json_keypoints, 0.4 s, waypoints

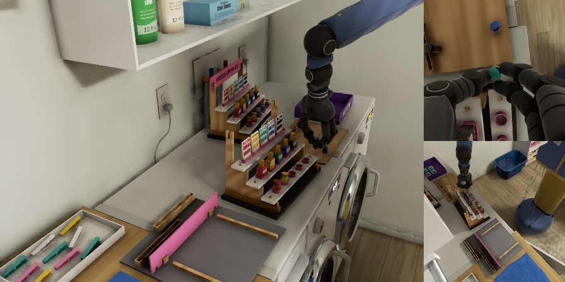R 785 -367 96, 3 -24 -97, -98 20 -9, 6, tips 0 -16 177, 15 16 179, -15 9 177. Camera 431 815 720, 48 -75 -46, -85 -53 -4
{"arm": {"points": [781.0, -337.6, 212.4, 797.8, -369.4, 97.2, 772.6, -364.3, 95.0], "thumb": [0.0, -15.8, 177.1], "index": [15.2, 16.2, 178.9], "middle": [-15.2, 8.9, 177.5]}}

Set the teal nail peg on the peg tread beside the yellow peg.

{"arm": {"points": [746.0, -240.0, 239.3, 772.5, -261.3, 123.7, 753.5, -267.3, 122.2], "thumb": [0.0, -12.4, 176.0], "index": [15.2, 11.6, 177.7], "middle": [-15.2, 9.3, 177.4]}}
